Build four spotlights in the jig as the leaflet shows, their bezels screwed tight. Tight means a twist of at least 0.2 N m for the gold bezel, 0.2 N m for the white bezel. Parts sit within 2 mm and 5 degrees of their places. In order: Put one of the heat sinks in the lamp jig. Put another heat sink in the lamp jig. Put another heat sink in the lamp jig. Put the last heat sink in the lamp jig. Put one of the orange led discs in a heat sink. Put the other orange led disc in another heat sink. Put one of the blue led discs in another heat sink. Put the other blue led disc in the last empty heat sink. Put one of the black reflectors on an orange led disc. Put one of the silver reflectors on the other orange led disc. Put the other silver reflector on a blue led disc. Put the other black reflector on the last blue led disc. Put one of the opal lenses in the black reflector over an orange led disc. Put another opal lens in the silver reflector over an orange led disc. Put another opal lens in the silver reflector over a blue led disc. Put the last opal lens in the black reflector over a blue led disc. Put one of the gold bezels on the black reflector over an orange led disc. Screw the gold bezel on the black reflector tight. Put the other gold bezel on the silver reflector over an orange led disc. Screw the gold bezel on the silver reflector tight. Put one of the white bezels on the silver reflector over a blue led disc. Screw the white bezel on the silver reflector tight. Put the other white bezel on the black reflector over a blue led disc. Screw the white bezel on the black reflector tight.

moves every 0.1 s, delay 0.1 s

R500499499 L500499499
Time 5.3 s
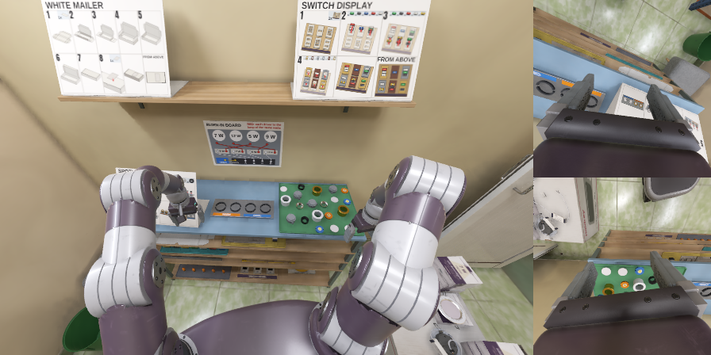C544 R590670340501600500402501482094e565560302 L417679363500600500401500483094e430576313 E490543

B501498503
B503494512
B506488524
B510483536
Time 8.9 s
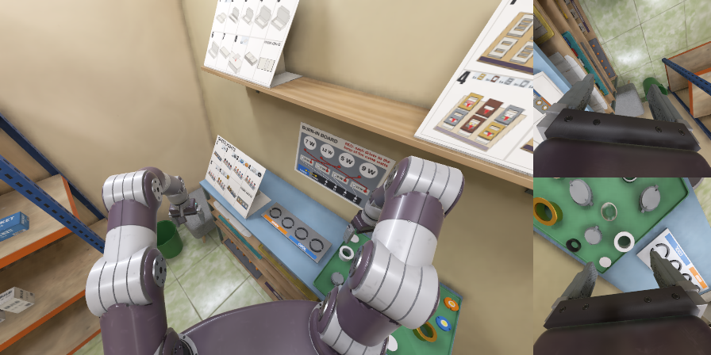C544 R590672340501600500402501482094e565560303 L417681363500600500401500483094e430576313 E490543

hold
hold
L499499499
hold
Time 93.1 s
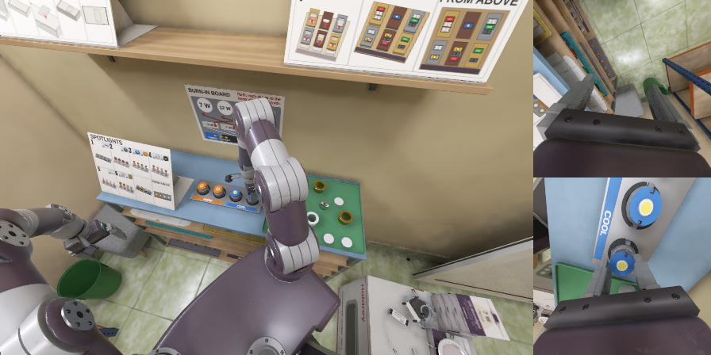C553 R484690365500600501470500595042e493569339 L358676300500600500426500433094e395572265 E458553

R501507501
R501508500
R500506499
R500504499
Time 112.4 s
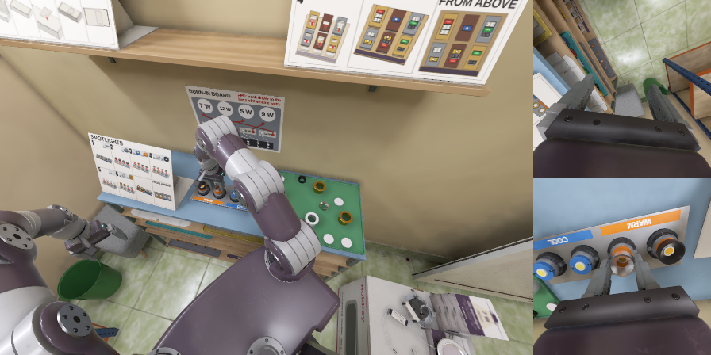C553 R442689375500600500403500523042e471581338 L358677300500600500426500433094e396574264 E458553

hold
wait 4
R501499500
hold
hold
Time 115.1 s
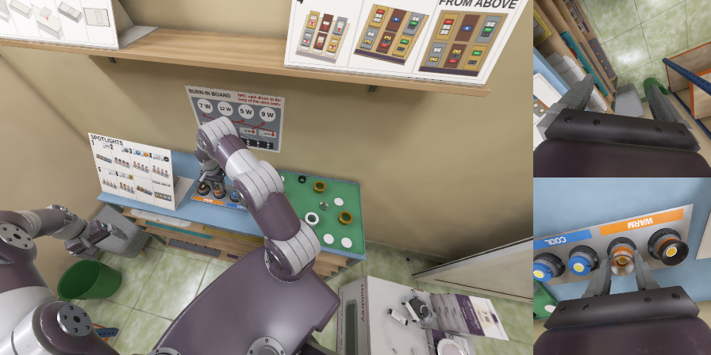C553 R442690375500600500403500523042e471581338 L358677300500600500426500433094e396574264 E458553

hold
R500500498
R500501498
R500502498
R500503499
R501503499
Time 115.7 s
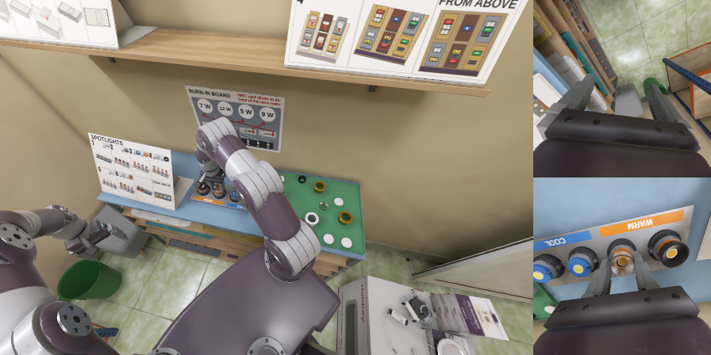C553 R442691375500600500403500523042e470582338 L358677300500600500426500433094e396574264 E458553

R501503499
hold
hold
R501500499500500500514
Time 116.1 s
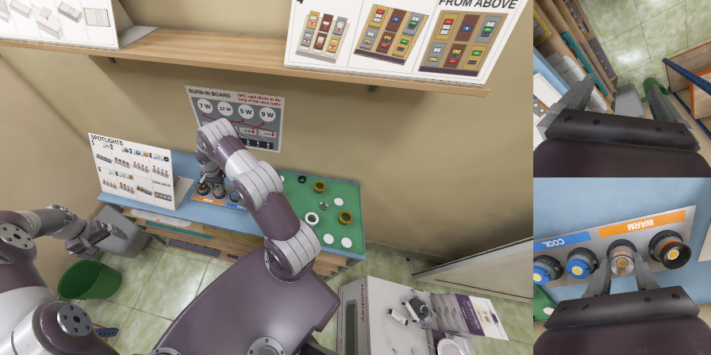C553 R442692375500600500403500523042e470583338 L358677300500600500426500433094e396574264 E458553

R501499499500500500513
R501499500
hold
hold
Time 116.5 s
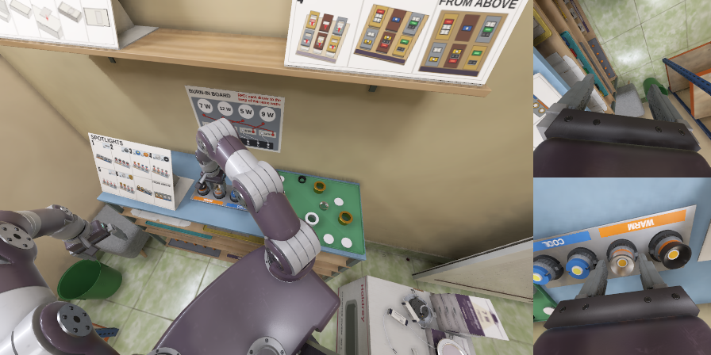C553 R442692375500600500403500523055e470583338 L358677300500600500426500433094e396574264 E458553

R500496499
R500493499
R501490499
R502488499
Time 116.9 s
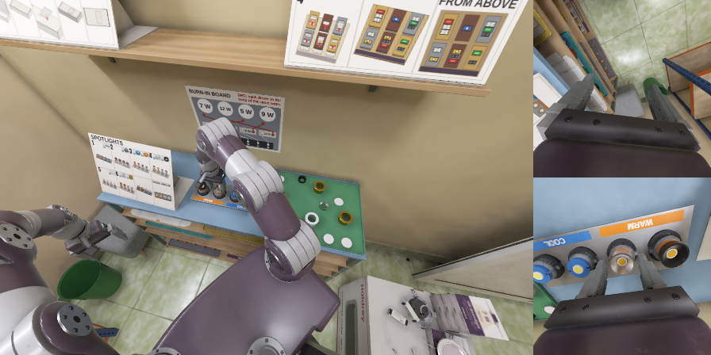C553 R442691375500600500403500523055e470582338 L358677300500600500426500433094e396574264 E458553

R506489499
R513492498
R524494496
R535496495
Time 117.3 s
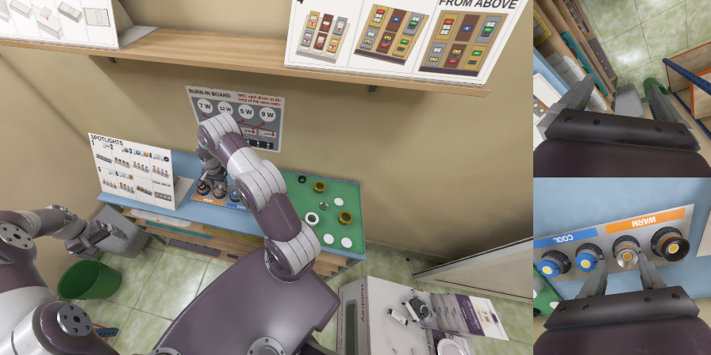C553 R446687375500600500403500523055e472578337 L358677300500600500426500433094e396574264 E458553

R546497494
R555498492
R561498491
R564498491
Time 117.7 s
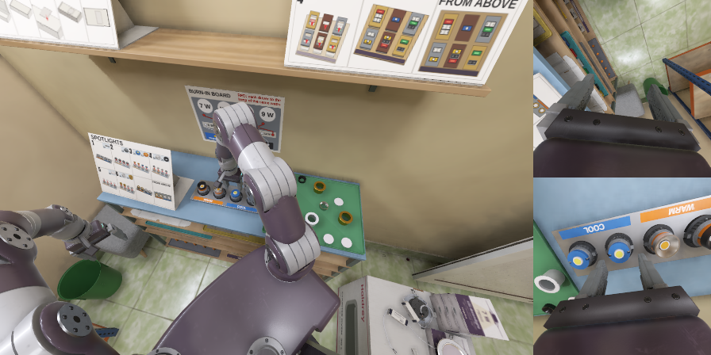C553 R469686371499600500403499523055e486570338 L358677300500600500426500433094e396574264 E458553

R565499491
R566500491
R566500491
R566499491
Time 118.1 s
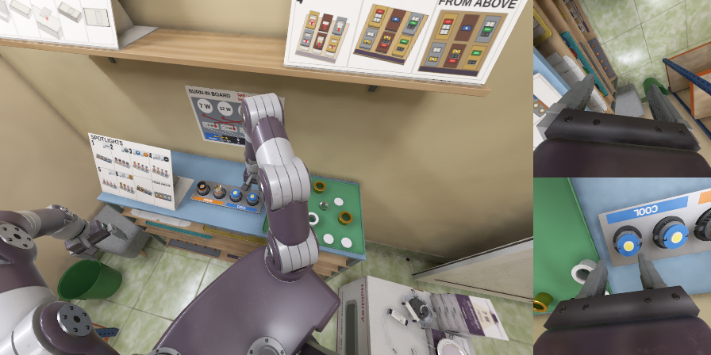C553 R492686368499600500403499523055e498566339 L358677300500600500426500433094e396574265 E458553

R566499490
R566500490
R566500491
R566499491
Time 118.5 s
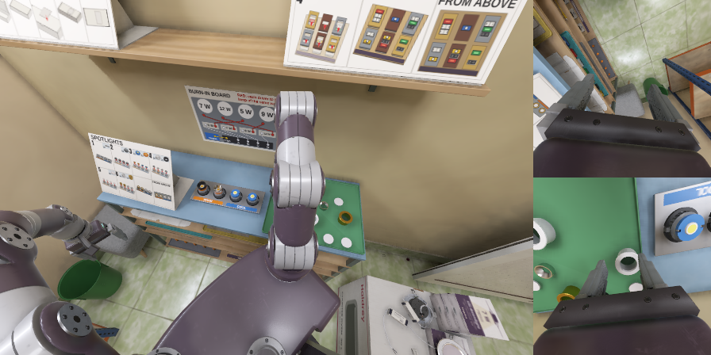C553 R523686364499600500403499523055e520564339 L358677300500600500426500433094e396574265 E458553

R566499491
R566500491
R563500492
R558500492
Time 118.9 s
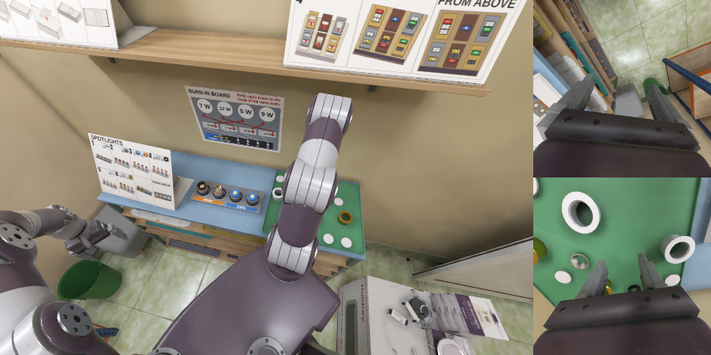C553 R549686360499600500403499523055e538565335 L358677300500600500426500433094e395574265 E458553

R549500492
R541501494500500499500
R530503496
R520504497
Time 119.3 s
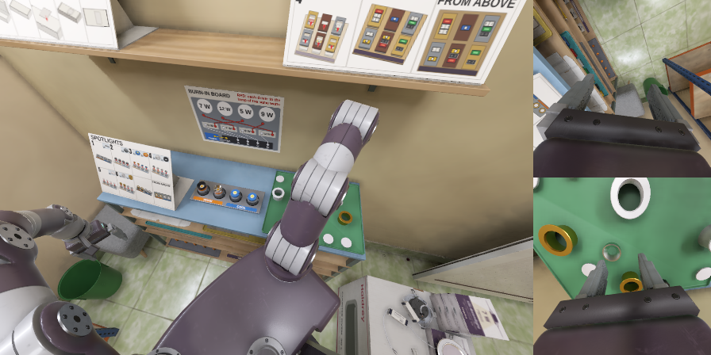C553 R566687358499600500403499523055e549568333 L358677301500600500426500433094e395574265 E458553

R512505498
R507506499
R503507498
R500507498
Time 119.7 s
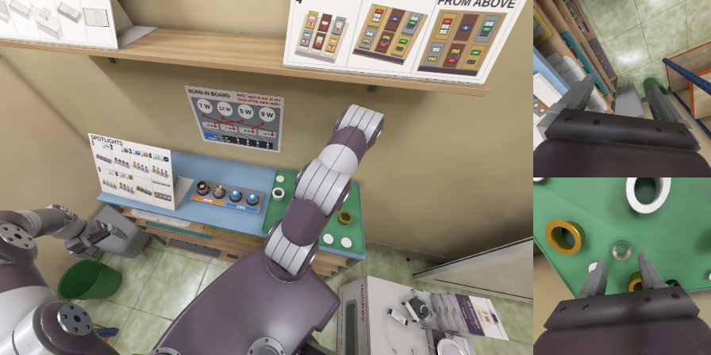C553 R570690357500600500403500523055e551571333 L358677301500600500426500433094e395574265 E458553

R500505498
R500503499
hold
hold
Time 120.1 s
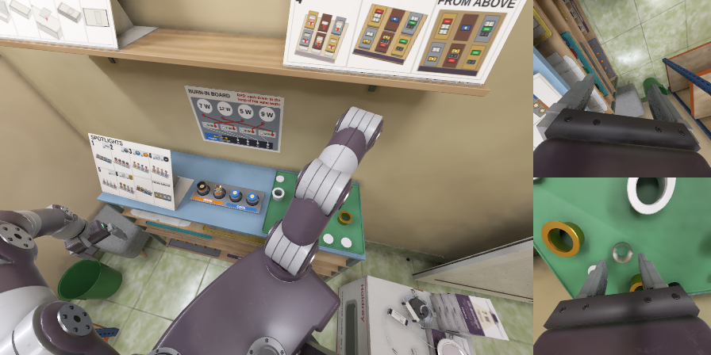C553 R570692357500600500403500523055e552572334 L358677301500600500426500433094e395574265 E458553

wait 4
R499498499
hold
hold
hold
R500505498
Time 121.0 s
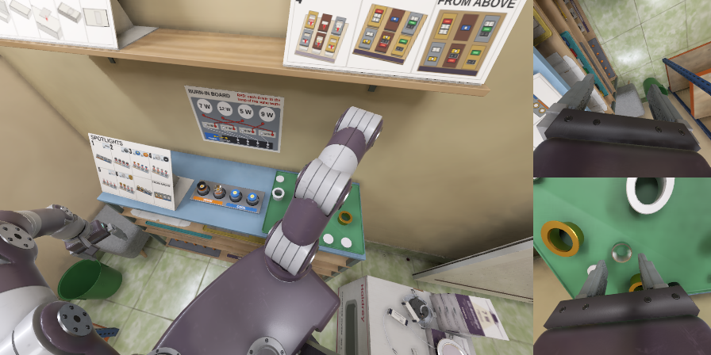C553 R569692357500600500403500523055e552572334 L358677301500600500426500433094e395574265 E458553

R500510497
R500516497
R500518498
R500518498
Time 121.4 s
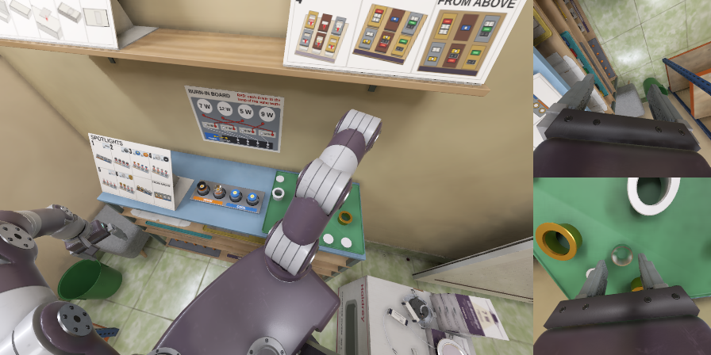C553 R569696357500600500403500523055e553575335 L358677301500600500426500433094e395574265 E458553

R499516498
R499511498
R500506499500500500481
hold
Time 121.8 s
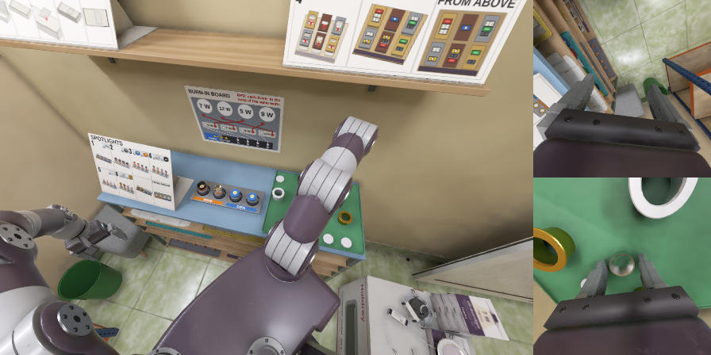C553 R569703357500600500403500523055e554581337 L358677300500600500426500433094e395574265 E458553

hold
hold
R500498499
R500492499
R499484499
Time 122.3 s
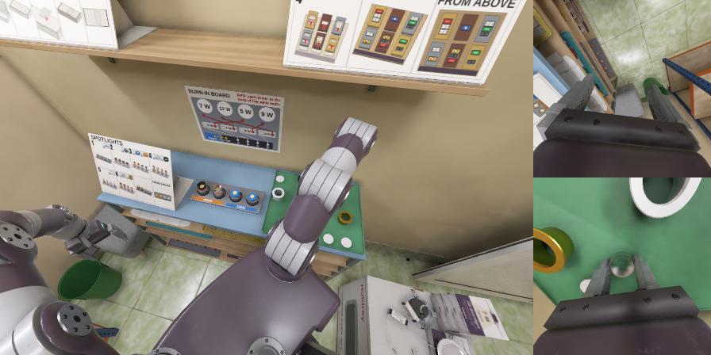C553 R569704357500600499403500523042e555581337 L358677301500600500426500433094e395574265 E458553

R494476499
R486471501
R475473502
R464478503
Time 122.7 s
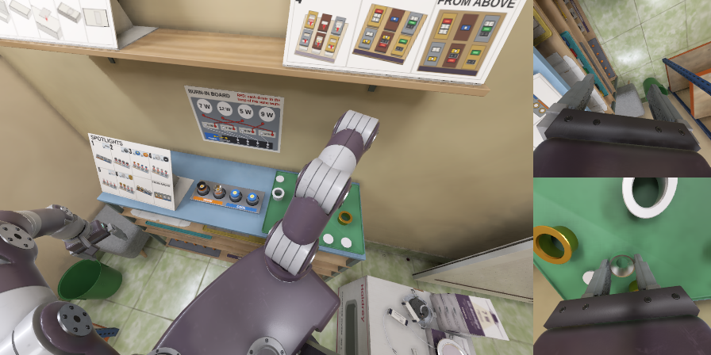C553 R567695357500600500403500523042e551574335 L358677301500600500426500433094e395574265 E458553

R452484504
R443489505
R436493506
R432495507
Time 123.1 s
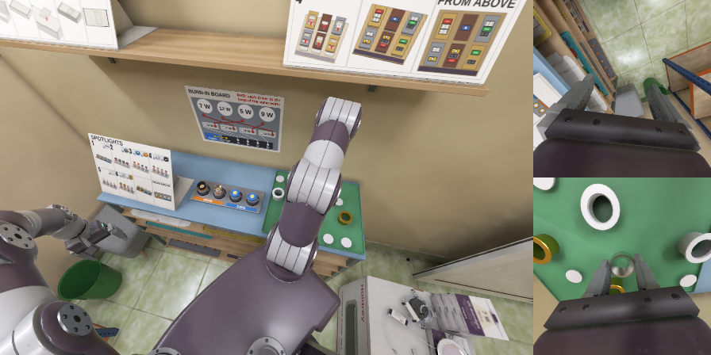C553 R548688360501600500403501523042e537566336 L358677301500600500426500433094e395574265 E458553

R430496506
R430497506
R431497507e452499507 Le500502500
R430497507
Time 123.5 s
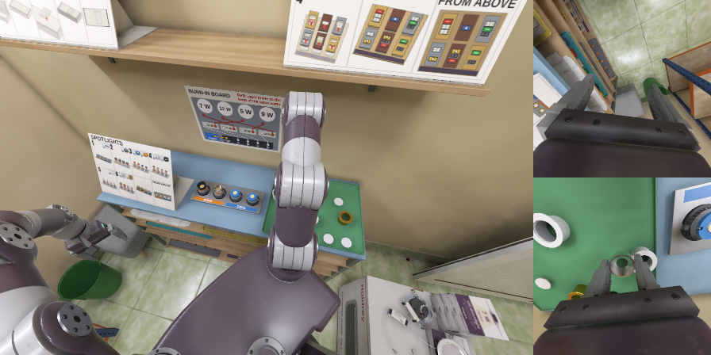C553 R520687363501600500403501523042e517564339 L358677300500600500426500433094e396574265 E458553

R430497507
R431497506500500501500
R434497506
R438497506
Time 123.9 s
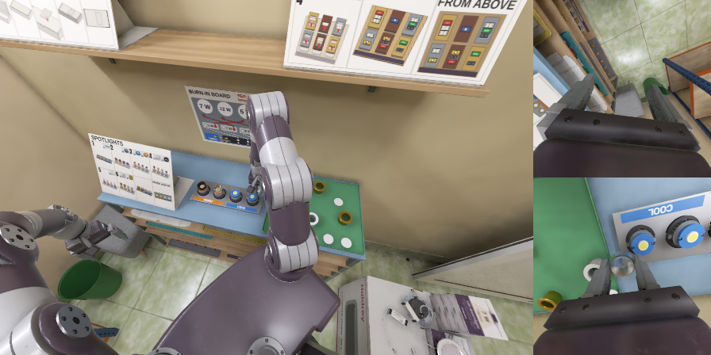C553 R491686366501600500403501523042e498565339 L358677300500600500426500433094e396575264 E458553

R447498505
R457500504
R469501503
R479503502
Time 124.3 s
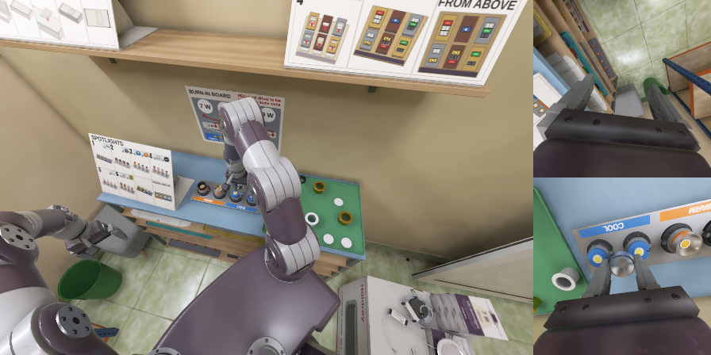C553 R469686369501600499403501523042e485569337 L358677300500600500426500433094e396574264 E458553

R488504501
R494504501
R498505500
R500507499
